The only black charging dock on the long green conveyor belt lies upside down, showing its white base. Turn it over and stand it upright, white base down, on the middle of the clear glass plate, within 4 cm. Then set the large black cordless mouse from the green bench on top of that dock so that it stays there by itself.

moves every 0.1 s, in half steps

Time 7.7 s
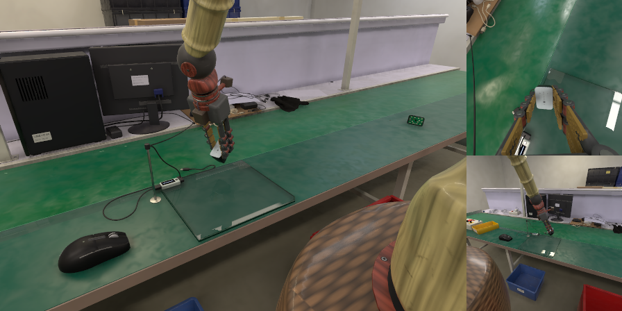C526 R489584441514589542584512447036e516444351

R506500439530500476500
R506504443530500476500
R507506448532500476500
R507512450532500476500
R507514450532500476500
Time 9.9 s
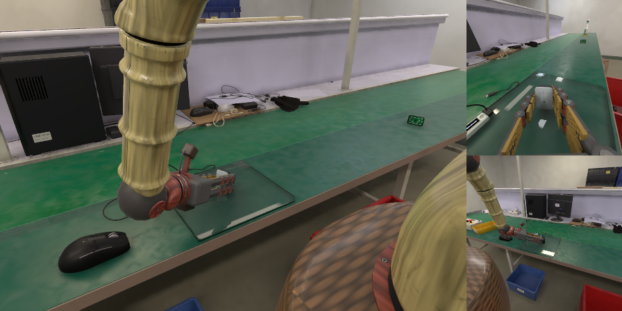C526 R491595414545538581587502451036e496475330

R505498504
hold
R505498504
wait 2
R502498499
R502498499500500500511
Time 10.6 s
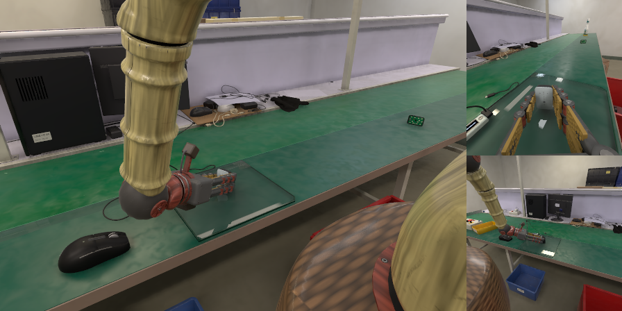C526 R491595415545538581587502451036e496475330

hold
hold
hold
hold
hold
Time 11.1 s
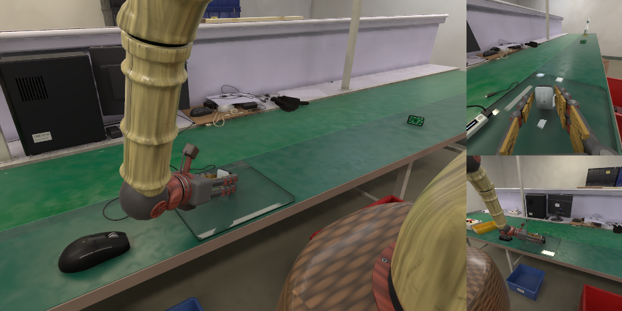C526 R492596415545538581587502451047e496475330

R502494501496500501515
R504492501490500505500
R503490503480500513500
R505488504472502517500
R505484504467502519500
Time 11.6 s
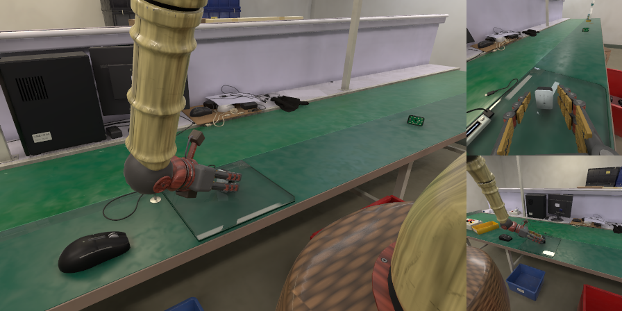C526 R492594416541553574587502451062e500467331

R505486504465500521500
R505488504465500521500
R505488504465502521500
R505490504465502521500
R507490506465500521500
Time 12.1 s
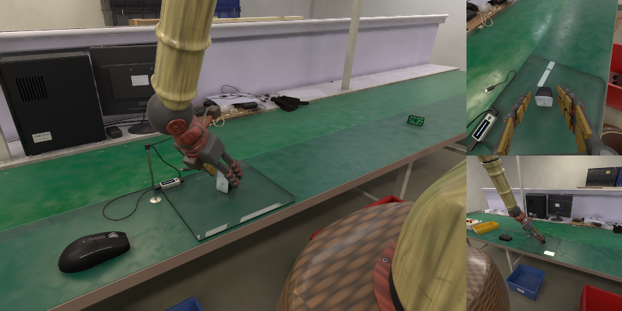C526 R493592417528580553586503450062e509450335

R507492504463500520500
R507494506463500520500
R507496506465502521500
R507496506465502521500
R507496504465500519500
